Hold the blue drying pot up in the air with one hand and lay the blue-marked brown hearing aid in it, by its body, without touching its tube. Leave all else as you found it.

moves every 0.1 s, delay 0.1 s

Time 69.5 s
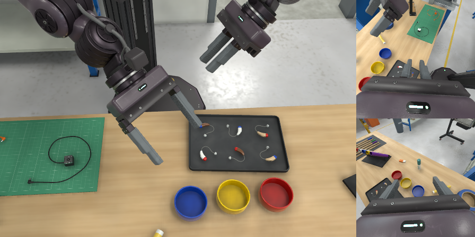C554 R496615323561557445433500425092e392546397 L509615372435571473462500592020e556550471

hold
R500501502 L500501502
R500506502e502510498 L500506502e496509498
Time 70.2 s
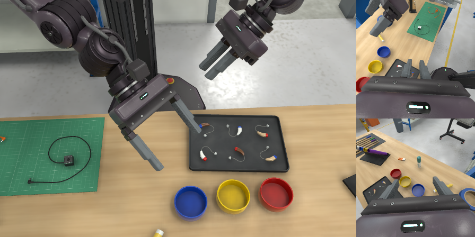C554 R496622323561557445433500425092e392551396 L509623372435571473462500592020e556555471

R499525501e501529497 L500526502e497527497
R500522502e501527498 L500522503e497524498
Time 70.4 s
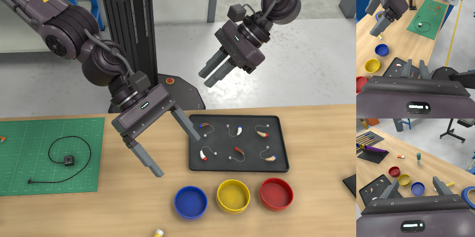C554 R496629323561557445433500425092e392557396 L509629372435571473462500592020e556561471

R500521502e501526498 L500521503e497524498
R499520503e501526498 L500520502e496524498
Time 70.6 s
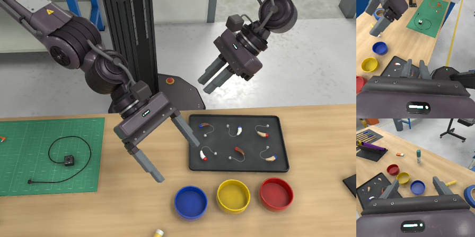C554 R496634323561557445433500425092e393562396 L509634372435571473462500592020e556566471

R499520502e500526499 L499520502e496524497
R500519501e501525498 L499519502e497523498
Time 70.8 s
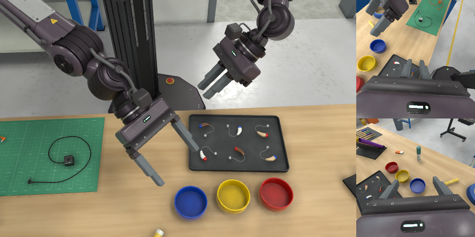C554 R496639323561557445433500425092e393567396 L510639372435571473462500592020e556571471

R500521501e501526498 L500521502e497524498
R499521502e500527498 L501522502e497524498
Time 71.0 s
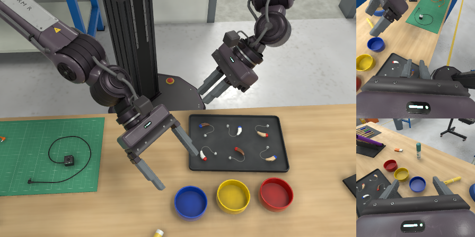C554 R496643323561557445433500425092e393572396 L509643372435571473462500592020e556576471

R500520502e500526498 L500521502e497524498
R500519502e501525498 L499519502e497523498
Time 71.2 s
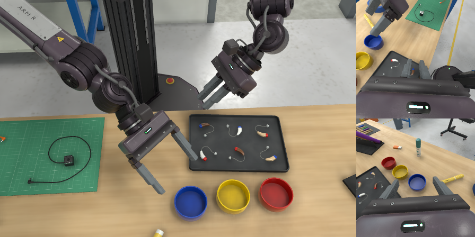C554 R496648323561557445433500425092e392577396 L510649372435571473462500592020e556581471

R499520502e501525498 L500520502e497523498
R499520502e501526498 L500520502e497523498
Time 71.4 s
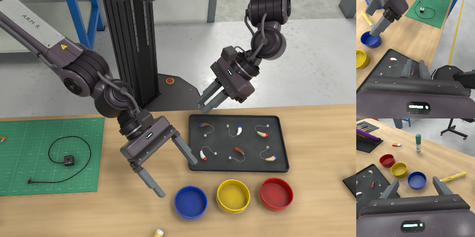C554 R496653323561557445433500425092e393581396 L509653372435571473462500592020e556586471

R500517501e500525499 L500517502e497522498
R500512501e500521499 L500513502e497518498
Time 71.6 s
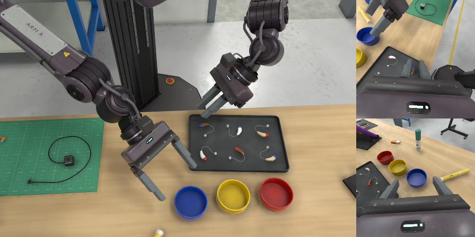C554 R496658323561557445433500425092e392586396 L509658372435571473462500592020e556590471

R500506502e500513499 L500507502e497511498
R500501502
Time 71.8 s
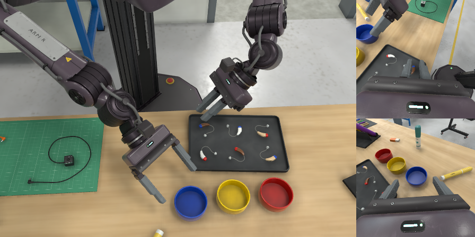C554 R496660323561557445433500425092e392590396 L509661372435571473462500592020e556594471

hold
hold
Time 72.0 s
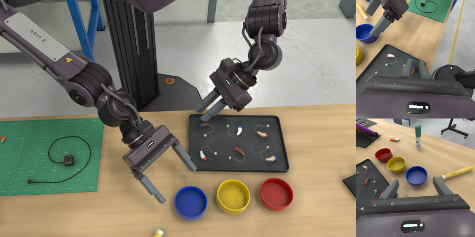C554 R496660323561557445433500425092e392591396 L509661372435571473462500592020e556595471

hold
hold
R503503498 L501504501
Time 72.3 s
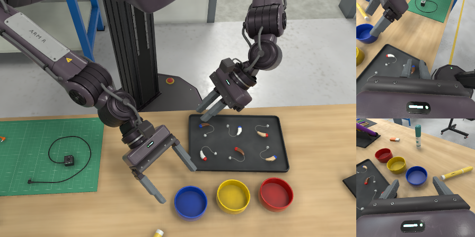C554 R496661323561557445433500425092e392591396 L509661372435571473462500592020e556595471

R507508494 L502509501
R510513490 L503514500
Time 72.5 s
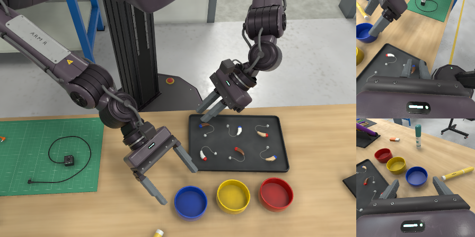C554 R497662322561557445433500425092e393592396 L510662372435571473462500592020e556595471

R513516488 L503516500
R512515489 L501515501
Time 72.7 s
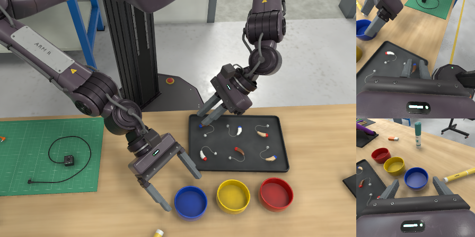C554 R500665319561557445433500425092e394599394 L511666371435571473462500592020e555597470

R510511492 L500512502
R507506496 L500508503
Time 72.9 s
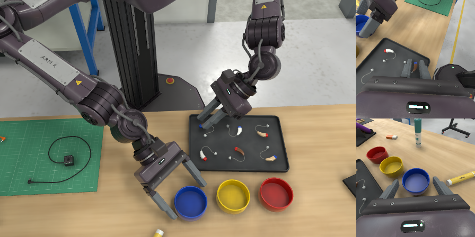C554 R503669316561557445433500425092e397609391 L511670371435571473462500592020e555600470

R504503498 L500505503
hold
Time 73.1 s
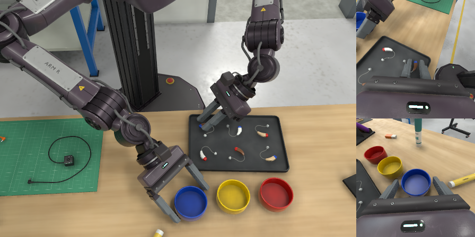C554 R504670315561557445433500425092e397612391 L511671371435571473462500592020e555601470

hold
R499499501500500500477 L500499501500500500489
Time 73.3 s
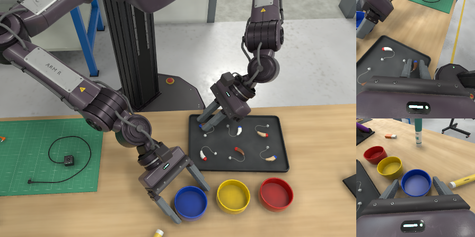C554 R504670315561557445433500425092e398612391 L511671371435571473462500592020e555601470

hold
hold
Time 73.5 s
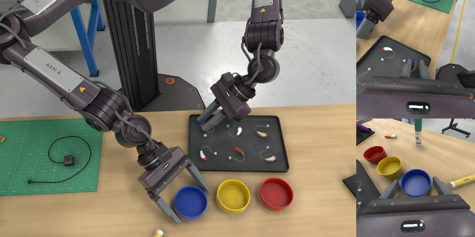C554 R504670315561557445433500425092e398612391 L511671371435571473462500592019e554601470

L500499502
L500499503499500500497
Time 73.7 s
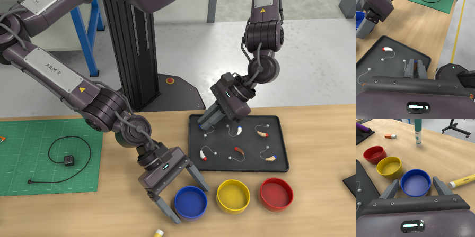C554 R504670315561557445433500425078e398612391 L511671371435571473462500592010e554601470

hold
L500499502
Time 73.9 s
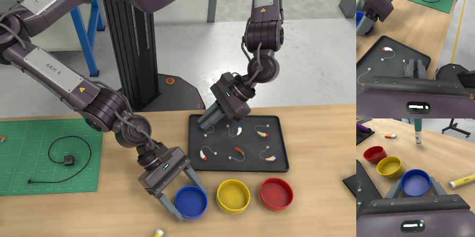C554 R504670315561557445433500425073e398612391 L511671371435571473462501592009e555601470

hold
R500498501500500500494
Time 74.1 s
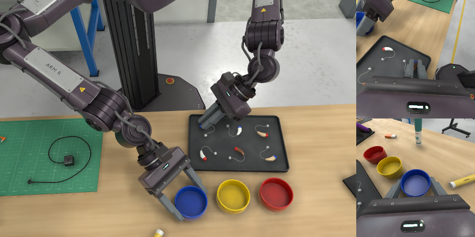C554 R504670315561557445433500425073e398612391 L511671371435571473462501592009e555601470

hold
hold
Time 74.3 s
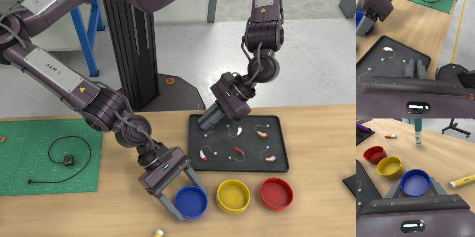C554 R504670315561557446433500425073e398612391 L511671371435571473462501592009e555601470

R499499502
hold
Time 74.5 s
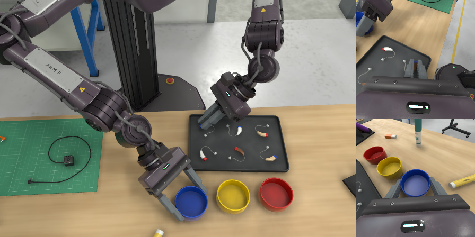C554 R504670315561557446433500425073e398612391 L511671371435571473462501592009e555601470

R499498502
R500493502 L500494502
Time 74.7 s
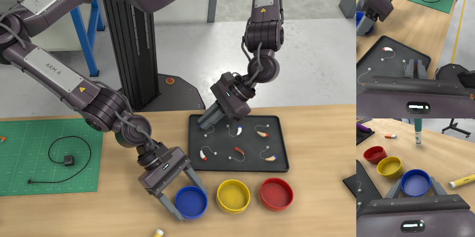C554 R504670315561557446433500425073e398612391 L511671371435571473462501592009e555601470

R500486502 L500488502
R500474503 L500478502501499499500
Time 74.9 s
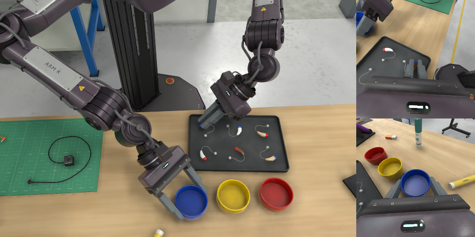C554 R504669315561557446433500425073e397611391 L511669371435571473462501592009e555601470

R501465505500497500500 L501470503502498498500
R504463513500492500500 L503464505502497497500
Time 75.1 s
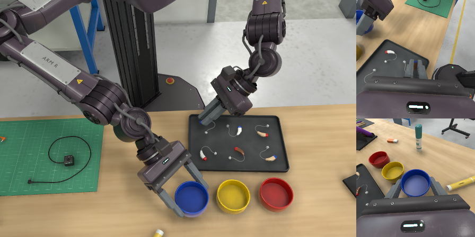C554 R504662315562557446434500425073e397609391 L511664371436572473461500592009e555598470

R508467523500487500500 L504461506502496496500
R512473533500483500500 L505460507502496496500
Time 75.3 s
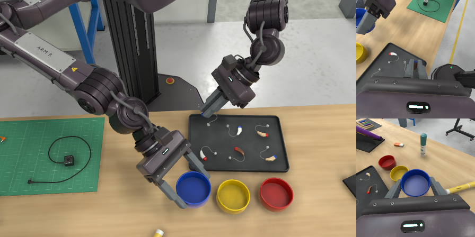C554 R506653320567557453442500418073e395603392 L512654372439574472458500591009e556590473

R514481541500482500500 L506461508503496496500
R515488545500482500500 L507464509503496496500
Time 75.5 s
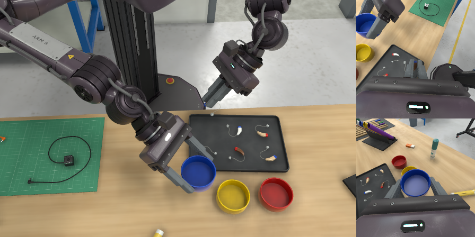C554 R508650326571558460451500413073e394601393 L513647373442576471455499589009e557587474

R515494546500482500500 L506469509503496496500
R515498546500482500500 L506478508502496495500
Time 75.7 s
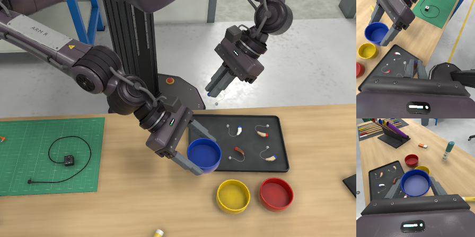C554 R512648336576558470464500407073e393598394 L514640375445578471452499588009e556581475

R515499547500482500500 L506488508502496495500
R514499547500482500500 L506495509503496496500e497489504
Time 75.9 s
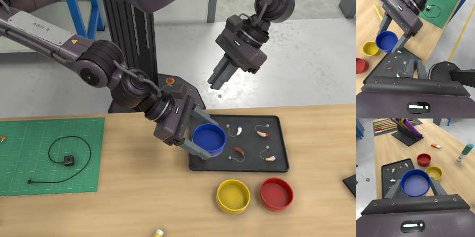C554 R516648349580558484480500402073e393597395 L516635377450582471449499586009e556576477

R514499547500482500500 L507499509503496496500
R514499547500482500500 L506500509503496496500
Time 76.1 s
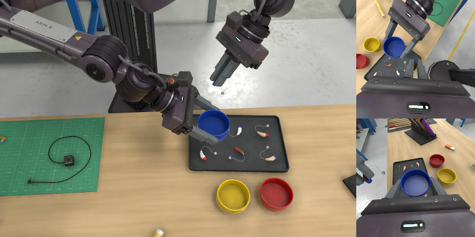C554 R519647359581558495494500400073e393598394 L518635378453584471446499584009e556573479

R513499546500482500500 L506500509503495495500
R512500543500482500500 L506500508502495495500
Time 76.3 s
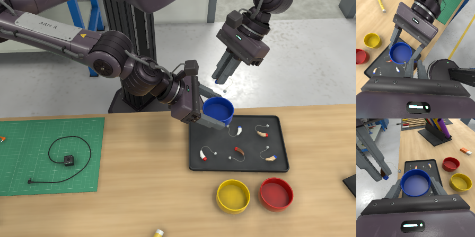C554 R522648369581558506508500400073e395602393 L519635380458586472443499582009e556571480

R510499537500482500500 L505500507502496496500
R506499526500486500500 L504500505502497497500
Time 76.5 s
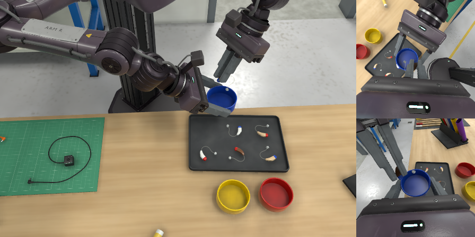C554 R524648376580558515518500402073e396605392 L520635381460587472441499581009e556571480

R503499517500490500500 L502500504502498497500
R501500509500494500500
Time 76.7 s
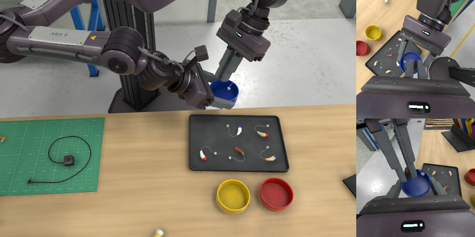C554 R525648380578558523528500404073e398611390 L521636381463589472439499579009e555570480

hold
hold
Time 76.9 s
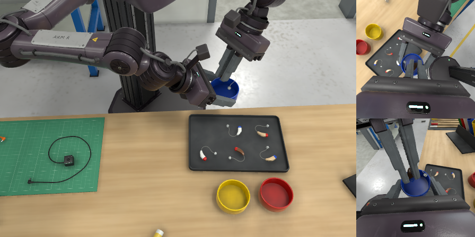C554 R526648382578558526531500405073e400613389 L521635382464589473439500579009e554569480

hold
hold
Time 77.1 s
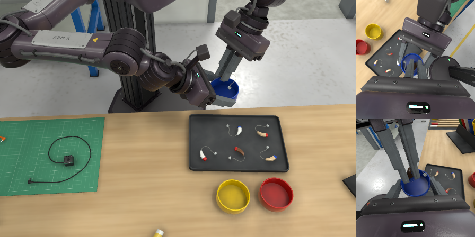C554 R526648382578558525531500405073e400613389 L521635382464589473439500579009e554569480

hold
hold
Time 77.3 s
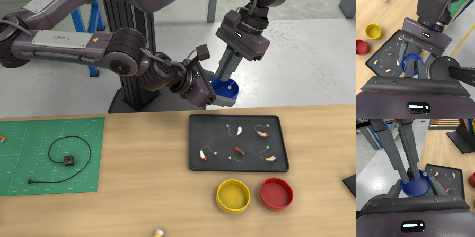C554 R526648382578558525531500405073e400613389 L521635382464589473439500579009e554569480

hold
hold
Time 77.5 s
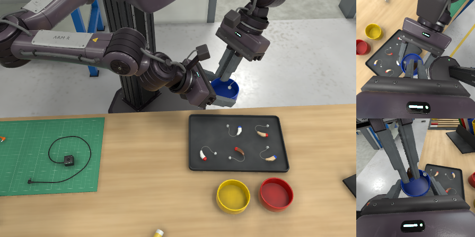C554 R526648382578558525531500405073e400613389 L521635382464589473439500579009e554569480

hold
L500505502
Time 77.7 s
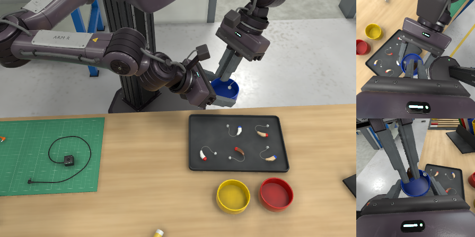C554 R526648382578558525531500405073e400613389 L521635382464589473439500579009e554569480

L501512502499499500500
L501518502
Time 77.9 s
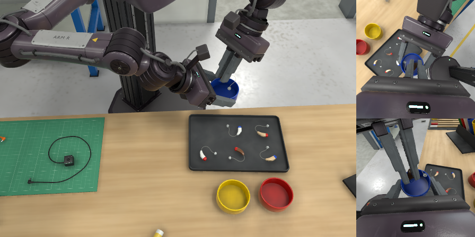C554 R526648382578558525531500405073e400613389 L521638382464589472438500579009e555571480

L500520502
L500519502
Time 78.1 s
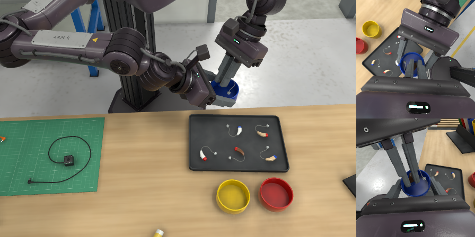C554 R526648382578558525531500405073e400613389 L521642382464589472438500579009e556572480

L500516502
L500510502
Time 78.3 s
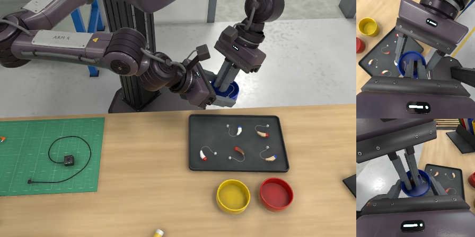C554 R526648382578558525531500405073e400613389 L521646382464589472438500579009e557574479

L500505502
L500501502
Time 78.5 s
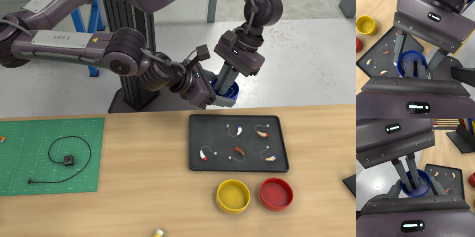C554 R526648382578558525531500405073e400613389 L521648382464589472438500579009e558575479

hold
hold
L500500501500500500507
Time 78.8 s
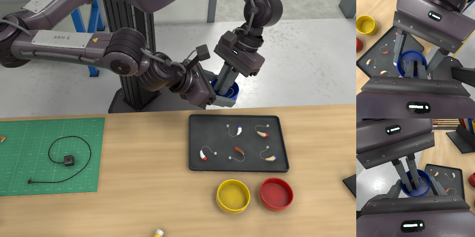C554 R526648382578558525531500405073e400613389 L521648382464589472438500579009e558576479

hold
hold
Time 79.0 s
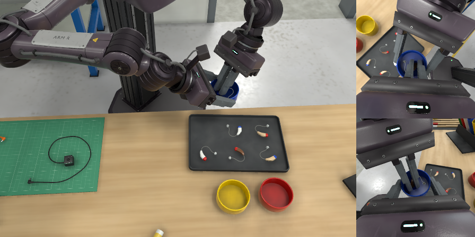C554 R526648382578558525531500405073e400613389 L521648382464589472438500579015e558576479

L500499502
L500496502
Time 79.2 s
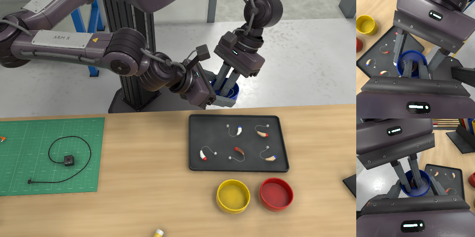C554 R526648382578558525531500405073e400613389 L521648382464589472438500579016e558576479

L499490502
L499481502
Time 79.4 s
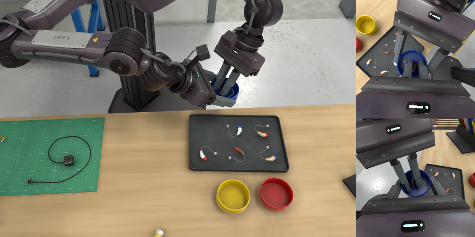C554 R526648382578558525531500405073e400613389 L521647382464589472438500579016e558576479

R499499502 L500472502
L502470504
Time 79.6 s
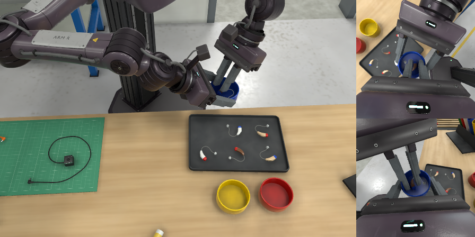C554 R526648382578558525531500405073e400613389 L521643382464589472438500579016e557574479

L504474506
L512482511e503489510
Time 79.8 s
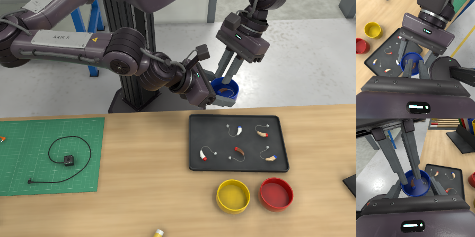C554 R526648382578558525531500405073e400613389 L522636382464589472438500579016e556571480

L521492519
L527497525
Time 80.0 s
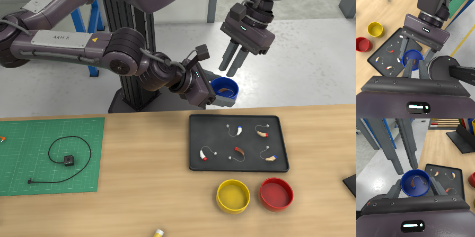C554 R525648382578558525531500405073e400613389 L525633385464589472438500578016e557568483

L528499526
L523499522
